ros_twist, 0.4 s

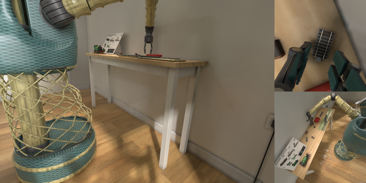R 851 -57 849, -1 0 -100, 74 -68 -1, 44. Base. Camera -78 -1081 855, 59 75 -29, 79 -61 4

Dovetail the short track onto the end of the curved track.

twist: {linear: {x: 0.000, y: -0.001, z: -0.065}, angular: {x: -0.01, y: 0.00, z: 0.03}}
gripper: {position: 0.044}
cmd_vel: {linear: {x: 0.000, y: 0.000}, angular: {z: 0.000}}
